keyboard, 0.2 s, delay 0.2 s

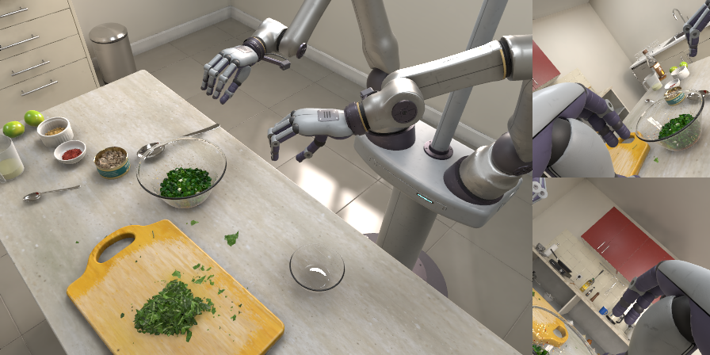R -119 629 900, -52 65 -55, -30 -74 -60, 44, tips 16 21 137, 25 82 138, 5 82 138, -15 83 134. L 46 615 675, -45 89 3, 89 45 -1, 44, tips 17 -21 137, 25 -82 138, 6 -82 138, -15 -83 134. Camera 831, 0 72 70, 100 0 0

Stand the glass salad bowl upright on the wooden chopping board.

R> a22 f10 s4 i3 q6 j2 x1 L> a31 f15 w2 k8 e3 j5
